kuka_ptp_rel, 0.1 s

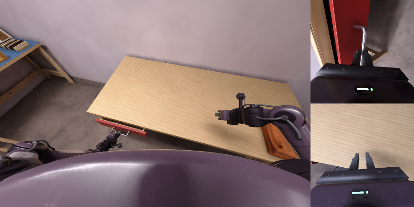R joints -36 53 33 130 -71 -35 95, 381 -373 1035, 46 0 -89, 0 -100 0, 20. L joints 24 49 -109 69 37 -12 -11, 365 301 709, 68 -18 -71, -69 18 -70, 12. Torso joints 879. Base. Head 0 58. Camera 120 -1 1575, 53 0 -85, 0 -100 0

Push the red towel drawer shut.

L: PTP_REL {A1 0.46, A2 -0.36, A3 0.39, A4 -0.38, A5 -0.86, A6 0.05, A7 0.17}
L: GRIP(0.0)
